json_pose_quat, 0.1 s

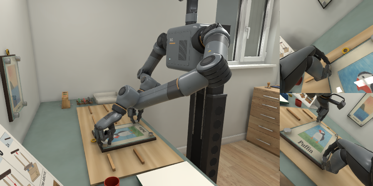R 386 3 43, -2 7 -100, 99 15 -1, 7, tips 16 30 123, 25 63 125, 6 44 68, -13 40 61. L 596 186 43, 2 8 -100, -99 -15 -3, 7, tips 16 -29 123, 25 -61 125, 6 -44 69, -13 -40 61. Base. Camera 734 886 425, -38 -90 -23, -92 39 0
{"right": {"position": [0.386, 0.003, 0.043], "rotation": [0.030, -0.651, -0.758, -0.020], "gripper": 0.007, "thumb": [0.016, 0.030, 0.123], "index": [0.025, 0.063, 0.125], "middle": [0.006, 0.044, 0.068], "ring": [-0.013, 0.040, 0.061]}, "left": {"position": [0.596, 0.186, 0.043], "rotation": [0.034, -0.758, 0.651, 0.018], "gripper": 0.007, "thumb": [0.016, -0.029, 0.123], "index": [0.025, -0.061, 0.125], "middle": [0.006, -0.044, 0.069], "ring": [-0.013, -0.040, 0.061]}, "base": [0.000, 0.000, 0.000]}

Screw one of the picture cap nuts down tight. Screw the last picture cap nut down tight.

{"right": {"position": [0.384, 0.001, 0.041], "rotation": [0.104, -0.788, -0.601, -0.085], "gripper": 0.000, "thumb": [0.018, 0.041, 0.120], "index": [0.024, 0.053, 0.121], "middle": [0.006, 0.044, 0.065], "ring": [-0.013, 0.041, 0.058]}, "left": {"position": [0.597, 0.186, 0.042], "rotation": [0.123, -0.601, 0.788, 0.051], "gripper": 0.000, "thumb": [0.018, -0.040, 0.120], "index": [0.024, -0.051, 0.121], "middle": [0.006, -0.044, 0.066], "ring": [-0.013, -0.041, 0.058]}, "base": [0.000, 0.000, 0.001]}
